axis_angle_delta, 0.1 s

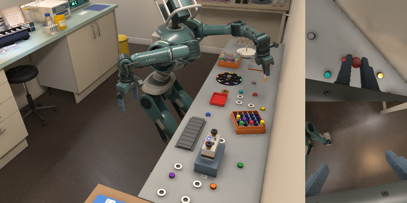R 57 -589 192, 0 0 -100, 0 -100 0, 110. L 577 18 162, 25 20 -95, 62 -78 0, 17. Base. Camera 699 -1491 915, -41 73 -55, 88 47 -5

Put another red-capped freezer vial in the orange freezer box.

right position: 0.0 0.0 0.0
left position: 0.0 0.0 0.0; gripper: 1.2
base: 0.1 -2.5 -1.3
